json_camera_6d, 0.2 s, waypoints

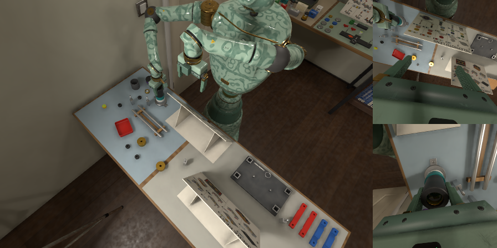R -177 -217 1310, -1 49 87, -61 69 -40, 51. L 21 -180 841, -2 48 87, 75 58 -30, 110. Base. Camera 1941, 2 -49 -87
{"right": {"position": [-0.177, -0.217, 1.310], "rotation": [0.795, 0.533, -0.289, -0.606, 0.690, -0.396], "gripper": 0.051}, "left": {"position": [0.021, -0.180, 0.841], "rotation": [0.657, -0.653, 0.376, 0.753, 0.583, -0.305], "gripper": 0.110}, "base": [0.000, 0.000, 0.000]}

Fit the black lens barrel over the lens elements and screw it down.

{"right": {"position": [-0.177, -0.219, 1.311], "rotation": [0.715, 0.616, -0.331, -0.699, 0.623, -0.353], "gripper": 0.065}, "left": {"position": [0.021, -0.180, 0.841], "rotation": [0.657, -0.652, 0.378, 0.753, 0.583, -0.305], "gripper": 0.110}, "base": [0.000, 0.000, 0.000]}
